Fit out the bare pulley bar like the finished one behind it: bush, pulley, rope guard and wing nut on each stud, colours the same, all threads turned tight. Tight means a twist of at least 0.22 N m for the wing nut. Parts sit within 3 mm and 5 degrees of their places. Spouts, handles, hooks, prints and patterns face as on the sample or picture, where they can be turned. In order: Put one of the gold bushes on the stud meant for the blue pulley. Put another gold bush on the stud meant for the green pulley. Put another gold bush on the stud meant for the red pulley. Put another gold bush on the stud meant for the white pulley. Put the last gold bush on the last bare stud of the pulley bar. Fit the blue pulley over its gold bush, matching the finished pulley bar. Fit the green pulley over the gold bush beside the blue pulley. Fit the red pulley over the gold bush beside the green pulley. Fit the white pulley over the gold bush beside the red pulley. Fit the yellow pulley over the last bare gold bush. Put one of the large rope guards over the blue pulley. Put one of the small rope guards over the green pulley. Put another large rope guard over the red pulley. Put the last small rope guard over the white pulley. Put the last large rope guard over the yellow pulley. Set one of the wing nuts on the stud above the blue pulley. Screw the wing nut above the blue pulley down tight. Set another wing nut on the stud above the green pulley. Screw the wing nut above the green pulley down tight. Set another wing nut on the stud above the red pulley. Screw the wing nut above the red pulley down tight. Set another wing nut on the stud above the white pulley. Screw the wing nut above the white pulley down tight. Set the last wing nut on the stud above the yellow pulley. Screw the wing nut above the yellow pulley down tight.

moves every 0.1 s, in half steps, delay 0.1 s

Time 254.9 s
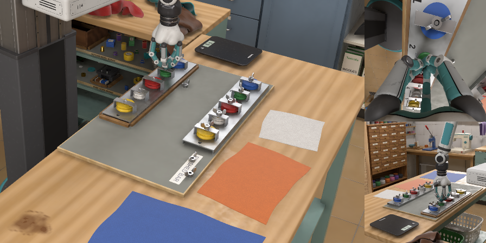C532 R501734712500600500532500405007t500489644i510488645m509507644r497512644l481495644e465576720

R498502498502530500500t500501499i496510497m495498498r499494498l504500498
R500502498502530500500i497510497m495499498r498495499l503500498
R500502498502530500500
R500502496502528500500i496512496m493498498r498494499l501500500
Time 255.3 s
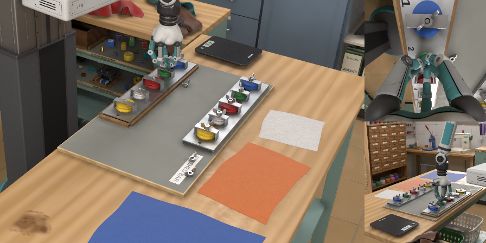C532 R500733712500600500513500401009t500488645i511485646m511507645r498512643l482494643e465576719

R500502496500528500500t500504498i495513495m492497497r499493498l502501499
R502502496500530500500i494514494m491496496r499492497l503501498
R502502498502532500500t500506497i492514494m490496495r499491497l504501498
R502502496502550500500i491515493m489495494r500490496l504501498
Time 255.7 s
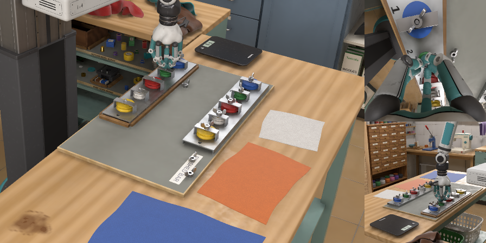C532 R500733712500600500493500400009t500488645i510485645m512507645r499512643l484495642e465576720

R502502496502568500500t500507496i490515492m488493493r501489495l504501498
R500502496502560500500i489516492r501488494l504501498
R500502496502544500500t500508495i488517491m487492492r501487493l504501498
R498498498500488500500t500509495i487518490m486491491r501485493l504501498
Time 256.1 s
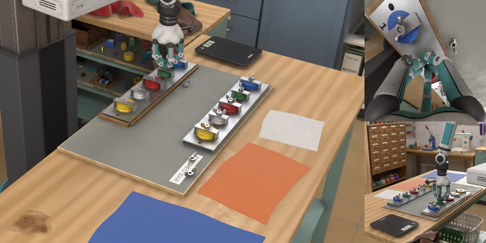C532 R501733712500600500457500410010t500488645i510483645m513506645r500513643l488496640e465576720

Rt500510494i486518489m485490490r501484492l504502498
Rm485490490l503501498
hold
hold
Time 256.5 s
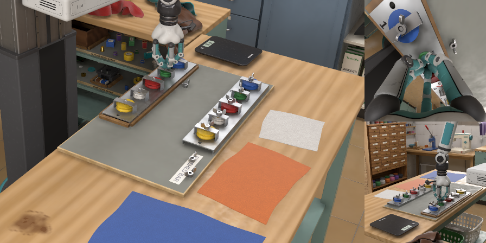C532 R501733712500600499465499406008t500490644i510485645m512506645r499512643l490498639e465575720

R500502496502488500500t500507495i486512489m488490490r505488492
R499504494502472500500t500502498i491510493m492495495r501493496l499499502
R499502494502464498500t500492502i503506499m500505500r494503501l492496506
R500500496502466498500t500492503i506505501m502508502r492505503l492497507
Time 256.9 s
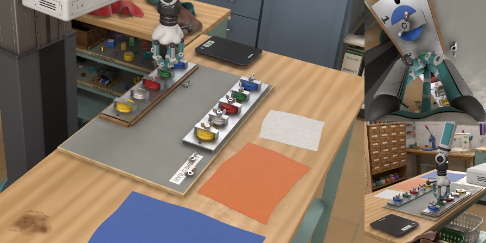C532 R501733711500600500482500402007t500488643i511485645m510506644r497511643l489496641e465576719

R500500498500478500500t500489503i509504501m505513503r489509504l489496506
R498500498500492500500t500488503i511503501m506516503r487510504l490497503
Rt500487501i516502501m505512501r490509501l490497501
R500498498t500490500i519502501m505509500r494508500l491497500
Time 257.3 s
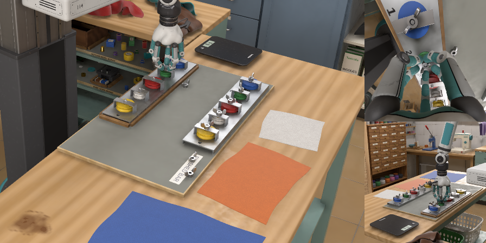C532 R500734711500600500492500400035t500475646i519485645m516521646r484521647l476492647e465576719

Rt500493500i519503501r497505500
Ri510506500m502502500
Ri500503500
Ri496502500
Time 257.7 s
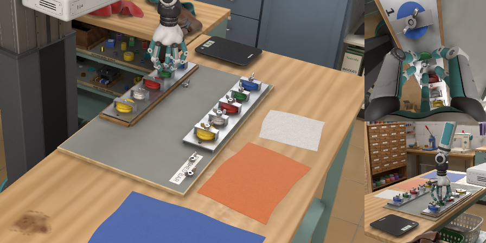C532 R501734711501600500491500400047t500468646i535490646m519525646r482525647l471490646e465576719

Ri495500501
hold
hold
R496482498t500502500i498500500m499499500r501499500l502501500
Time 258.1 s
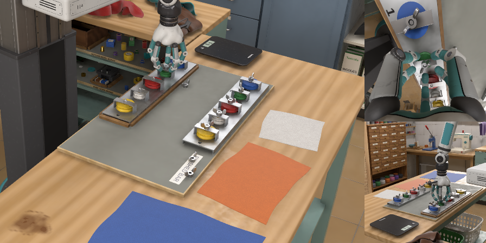C532 R501734711501600500492500400047t500468646i531490647m519525646r482525647l470490646e465576719

R497466492500498500500i497501499r502498499l503501499
R502460466500490500500t500506498i491503497m495493497r506492497l509503497
R509466433500482500500t500500501i499500500m500501500r500499500l500500501
R512478406500476500500t500504498i494502498m497496498r503496498l505502498
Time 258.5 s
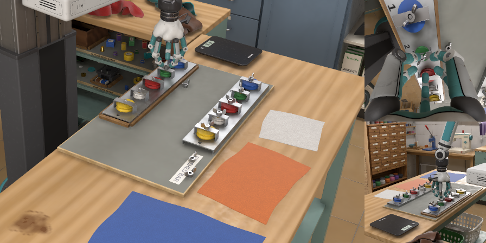C532 R502727704501600500499500400037t500472646i525492645m516522645r485521645l476492645e459572717

R513490394500472500500t500498501i503499502m501502502r498503502l496499502
R514498390500472500500i502499501
R516500390500472500500
R514500390498472500500
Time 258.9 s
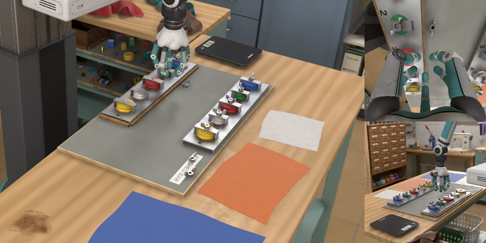C532 R506726681501600501519501402042t500471646i527491646m517524647r483523647l473491647e459576706

R512498390498472500500
R512498390498472500500
R514500390500472500500
R516500390500472500500
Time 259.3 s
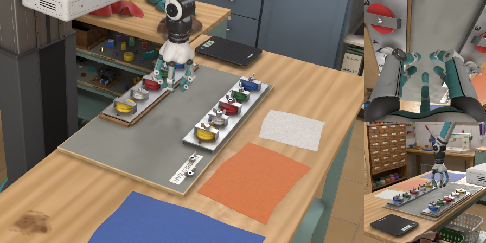C532 R509726657500600501539501408042t500471647i528491647m517524647r483523647l472491647e461582695

R516498390498472498500
R515498392498472498500
R515500392498472500500
R515500392498474500500
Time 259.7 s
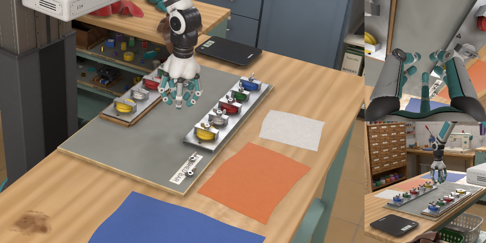C532 R513726634500600501557501418042t500471647i528491647m517524647r483523647l472491647e462590684

R515500392498474498500
R515500392500472498500
R515506394500472500500
R514524404498474500500
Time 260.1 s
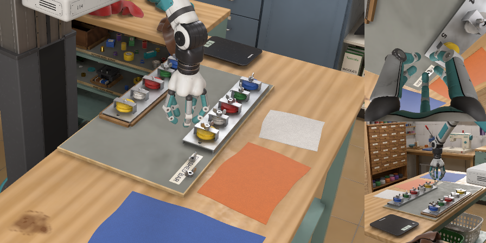C532 R516727611500600502573501431042t500471647i528491647m517524647r483523647l472491647e464603672

R510540423498476500500
R505542455498482498500
R502536482498490498500
R500518498
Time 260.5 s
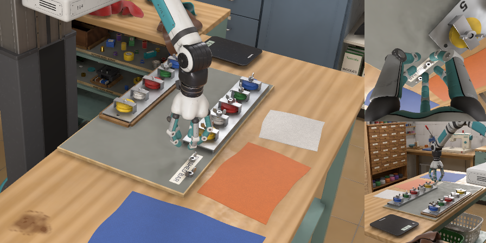C532 R518735599500600501581501442042t500471647i528491647m517524647r483524647l472491647e466616666

R498506502
hold
hold
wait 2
R500498504
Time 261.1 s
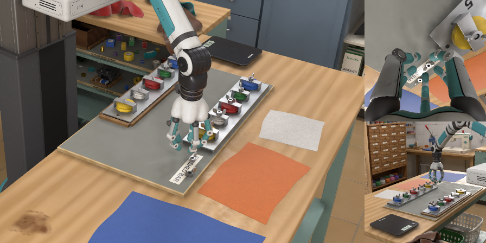C532 R518736599500600501581500442042t500471647i528491647m517524647r483524647l472491647e466616666

hold
hold
hold
R505500489500494500500t500503500i497501500m498497500r502496500l504501500
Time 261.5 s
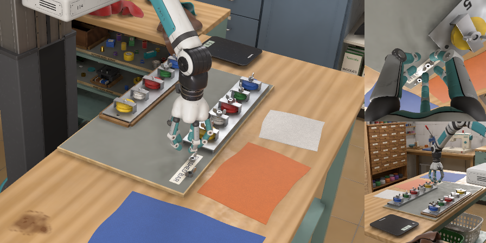C532 R518736599500600501581500442042t500471647i528491647m517524647r483524647l472491647e466616666

R512504479500490500500t500505500i495502500m497495500r503496500l505502500
R514522478498490500500
R509536489498492500500i497501499m498497499r502497499l504501499
R504538498t500505498i492503497m495493496r506492496l509502496
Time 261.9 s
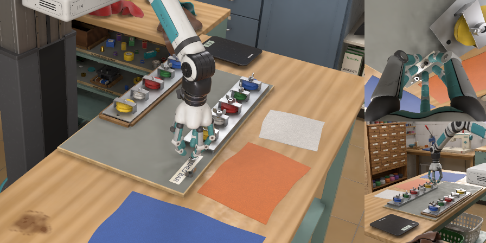C532 R521741596500600500585500448033t500475647i523492647m514519647r486520647l477493647e468624664

R500526500t500501499i499500499m499498499r501498499l502500499
R498514500t500500501i500500501m500501501r499501501l499500501
Rt500499501m502503502
hold
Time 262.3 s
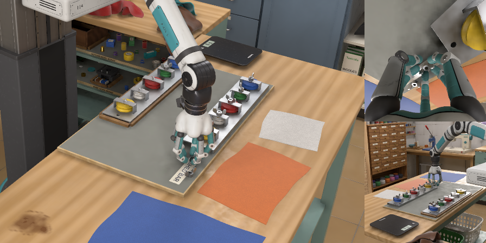C532 R521745595500600500585500448029t500477646i522493646m513518646r487518646l479493646e468627663

Rt500501500i499500500m500499500r501499500l501500500
Rt500504500i496501500m497496500r503496500l504501500
Rt500508500i493502500m495493500r505494500l508502500
Rt500510500i490503500m494492500r506492500l510503500
Rt500505500i495502500m497496500r504495500l505502500
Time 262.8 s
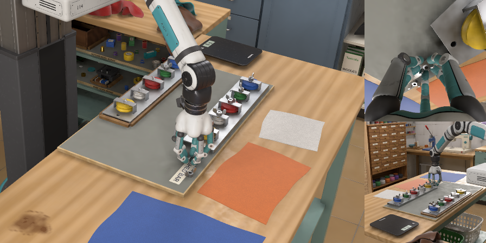C532 R521745595500600500585500448019t500484647i517494647m510514647r489515648l484494647e468627663

Rt500505500i494502499m500500499r501499499l505502499
Rt500502498i495503496m496494496r505494495l505503496
Rt500506496i490504493m492489493r508489492l511505493
Rt500508494i487505491m489485490r511485490l514506490
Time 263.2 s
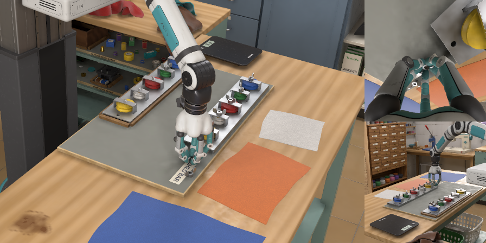C532 R521745595500600500585500448014t500488645i512495646m510513647r490514647l488495646e468627663

Rl513506492
Rm490487491
hold
hold
R496484502500498500500i489504494
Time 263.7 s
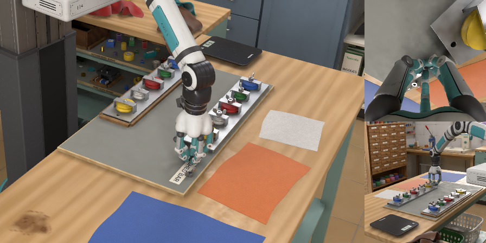C532 R521745595500600500585500448013t500489644i511495645m510512646r490513646l488495645e468627663

R496466504500496500500
R495440511500490500500
R492426523500482500500
R483428548500476500500
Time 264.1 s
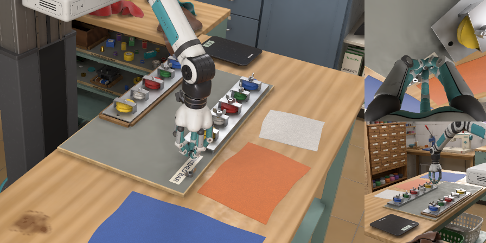C532 R520736597500600500588500453013t500489644i511495645m510512646r490513646l488494646e466617666

R476444573500472500500
R469466590500472500500m488488491
R468484598502472500500
R466496600502472502500
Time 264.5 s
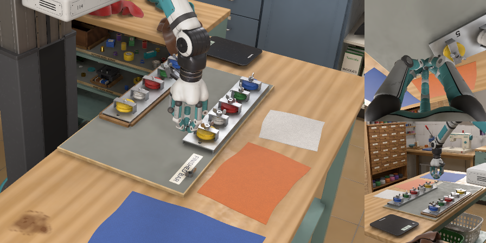C532 R515727613501600499596499471013t500489645i511495645m510512646r490513646l488494646e463599675

R466498600500472502500
R466498598500472500500
R466498598502472500500
R466498598502472500500i490504494l512507493
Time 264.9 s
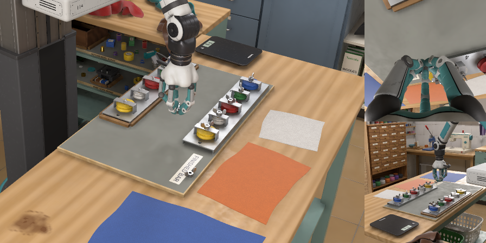C532 R509726634500600500600500492013t500489645i511495645m510512647r490513646l488494646e460587685

R466498598500472500500
R464498598500472500500
R464498600502472502500
R466498598502472502500
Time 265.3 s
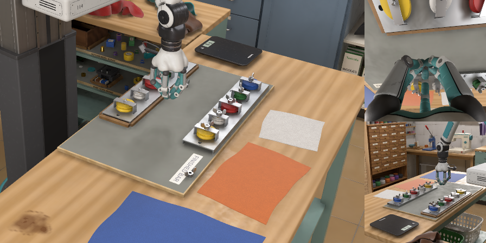C532 R501726655500600499599500513013t500488645i511495645m510512647r490513647l488494646e457579695

R466498598500474500500
R464500598500474500500
R464500596502472500500
R467504590502474500500
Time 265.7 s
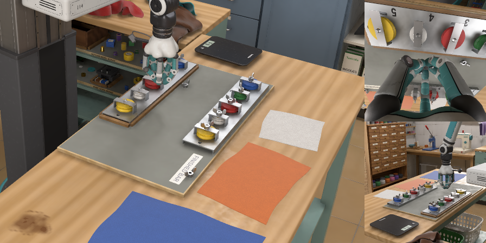C532 R494727676500600499595500532013t500488645i511495645m510512647r490513647l488494646e455573705

R472510579502476500500
R482516554502482500500
R489520527500490500500i491504494m488488490l511508492
R493514509500496500500
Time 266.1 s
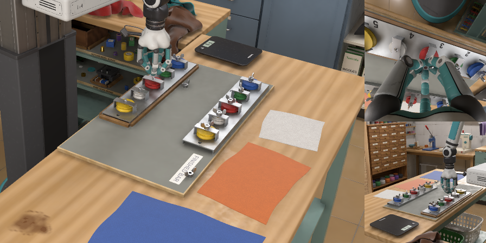C532 R490729691500600500588500547013t500488645i511495645m510512647r490513647l488494646e456573709

hold
R498498498502500500500
hold
hold
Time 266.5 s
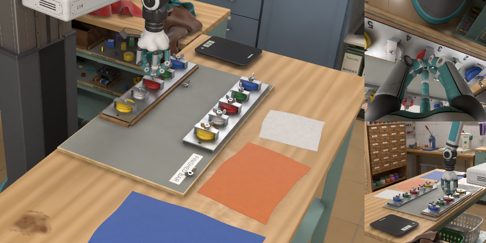C532 R490731691500600500588500548013t500489644i511495645m510512646r490513647l488495646e457573709

hold
hold
R496500498
Ri491503495m487488490l511508493
hold
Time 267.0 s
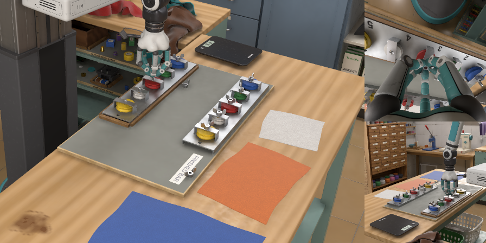C532 R490731691500600500588500548013t500489644i511495645m509512646r490513647l488494646e457573708

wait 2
R498500500
R500504500
R500508500
R498510500
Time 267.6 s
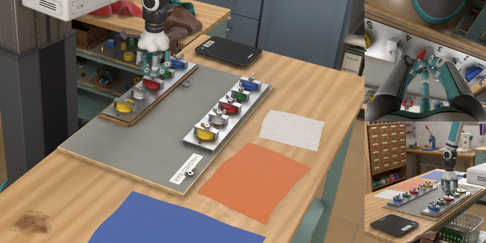C532 R490732691500600500588500548013t500489644i511495645m509512646r490513647l488494646e458574708

R498508500
R498498500
Ri492503496
Ri489505493r511486490
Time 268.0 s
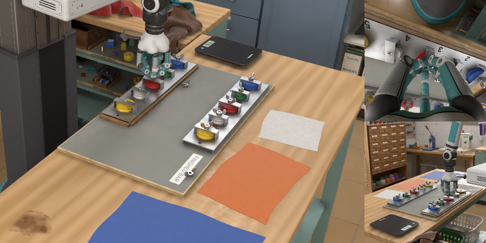C532 R490732691500600500588500548013t500488644i511495645m509512646r490513647l488494646e458574708

hold
hold
hold
hold
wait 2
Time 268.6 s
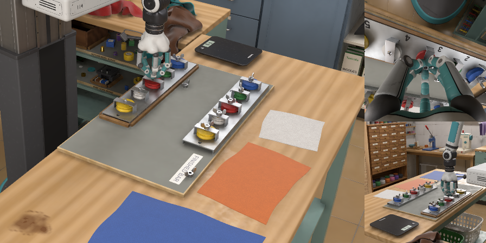C532 R490732691500600500588500548013t500489644i511495645m509512646r490513647l488494646e458574708

Ri489504493r510487491l510509493
hold
R498500498
R500500498
hold
R498500502
R494500505
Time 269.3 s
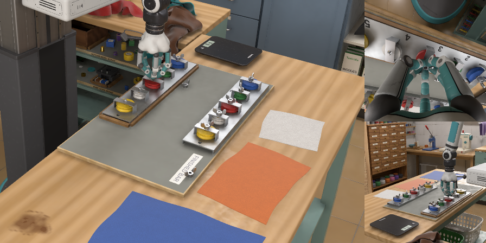C532 R490732691500600500588500548013t500489644i511495645m509512646r490513647l488494646e459574708

R492500503
hold
R492498497
R493498495
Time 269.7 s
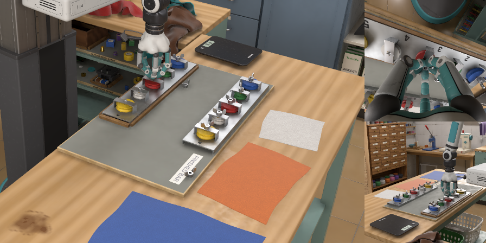C532 R490733692500600500588500548013t500489644i511495645m509512646r490513647l488494646e458574708

R496500496
R498500498i489504493r511486490l510509493
R498500498t500506497
R498502500
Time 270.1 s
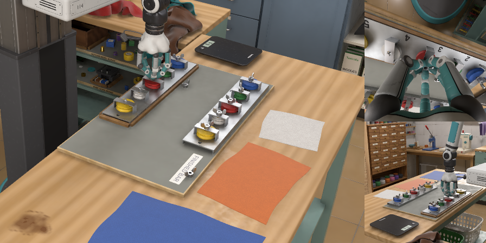C532 R490733691500600500588500548013t500489644i511496645m509512646r490514647l488495646e459575708

R496504500
Rl509509493
hold
hold
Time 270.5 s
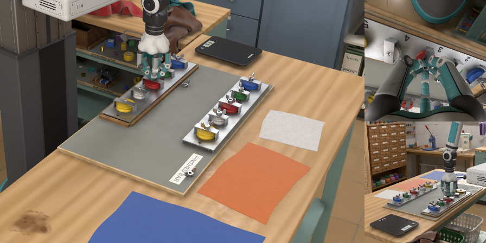C532 R490733691500600500588500548013t500489644i511496645m509512646r490514647l488495645e459575708

R496502498500544500500t500509495i486505491m486485488r512483488l512511492
R496500500500588500500t500515489i477508482m480478479r517475479l521514484
R496500500500608500500t500517487i475510479m478476475r519473476l524513481
R496502500500610502500t500517488i475510480m478476476
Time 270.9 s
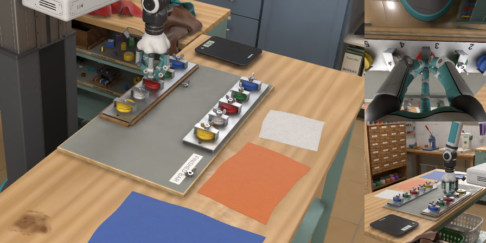C532 R490733692500600500600500499011t500490643i510496644m511511646r490513646l489497645e459575708

R498500498500610500500i474510479m476476475r520472475l524512481
R498500498500610500500t500517488i472510477m474475473r522472474l526510479
R498500498500608500500r521473473
R498500498502608500500i474510478m475475473r521474475l525509480
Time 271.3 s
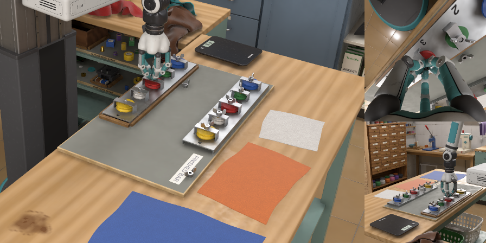C532 R490733692500600500569500428011t500490643i510495644m511510646r490512646l489497645e459575708

R498500496502582500500t500509495i486505491m487488490r511486490l513505492
R498500496500540500500t500500499i500501500m499500500r500500501l500501500
Rt500500499i500501500m500501500r499501500l499501500
Rt500500499i500501500l499501500
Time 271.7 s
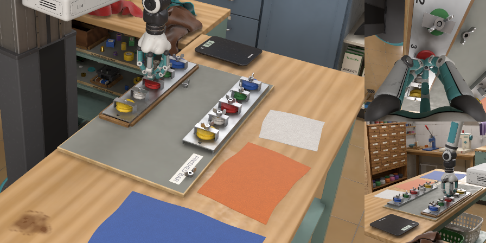C532 R490733692500600500538500407015t500488644i512494645m513511647r490513647l488495646e459575708

Ri500501499m499501499r499501499l499501499
Rt500500499i501501499m500501499l498501499
Rt500496500i505500500m502505500r496504500l493500500
Rt500490502i512499501m503510500r495507501l487497501
Rt500486502i518498501m504513500r494509500l481495501
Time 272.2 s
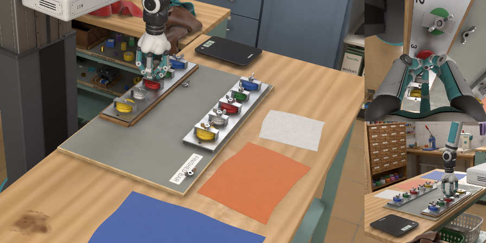C532 R490734692500600500538500407020t500485644i514493645m514514646r488515646l485495645e460575708

Rt500484502i522497501m505512500r493510500l482494501
Rt500488501i521497500r495508500l489496501
Ri510498501l496498501
Ri500499501
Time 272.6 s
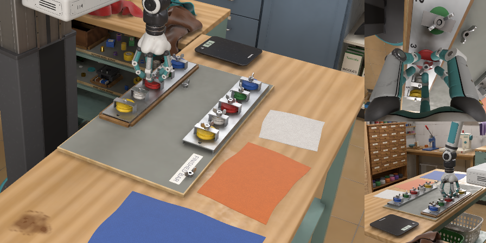C532 R490734692500600500538500408048t500468646i536489645m519526646r481526646l467490646e460575708

Rt500498500m501501500r499502500
R498496498500482500500t500495500i499499500m503504500r497504500l497499500
R500494498500456500500t500492500i504498500m505506500r495507500l493498500
R504494496500438500500t500491500i507498500m506508500r494508500l491497500
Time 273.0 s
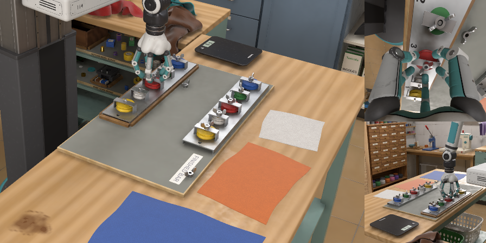C532 R491733692500600500547500412056t500464646i535488646m521529646r479529647l466489647e459575708

R509494493500432500500
R513492489500436500500m502503500
R517492488500440500500r499501500
R524494497500456500500
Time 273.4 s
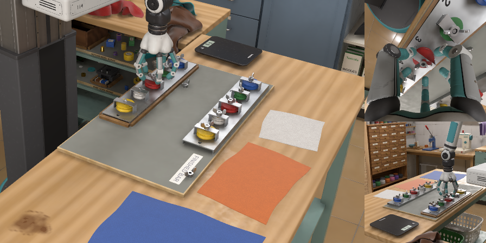C532 R493732690500600500582500443072t500456646i542487646m526535646r474536647l458486647e459575708

R533498511500480500500
R539498510
R540498498
R532498480
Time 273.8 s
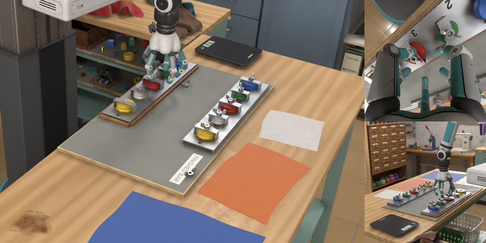C532 R501732691500600500589500455072t500456646i542487646m526535646r474536647l458486647e463577709

R520500466
R503498457
R483498458
R465498470t500502500
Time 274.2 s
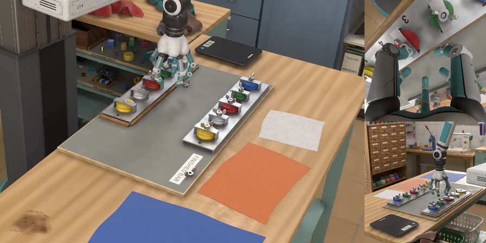C532 R504732685499600500589501455073t500455647i542487646m526535646r474536647l458486647e463578705

R452500487
R455500509
R463500528t500497501
R480500540t500496501
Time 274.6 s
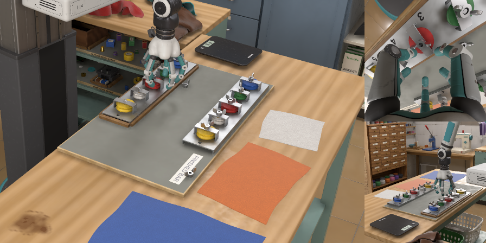C532 R497732683500600500589500455070t500459646i542487646m526535646r474536647l458486647e460576705

R500500542
R522498534t500496500
R534498520t500497500
R540500502
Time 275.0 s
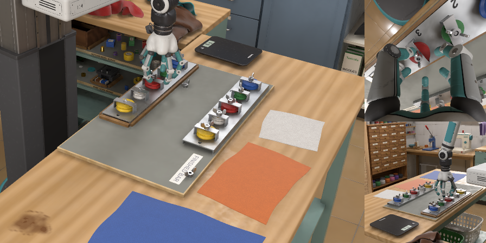C532 R498732691500600500589500455073t500454647i542487646m526535646r474536647l458486647e462576709

R538500482
R522498465t500503500
R505498455t500505500
R483500458t500506499
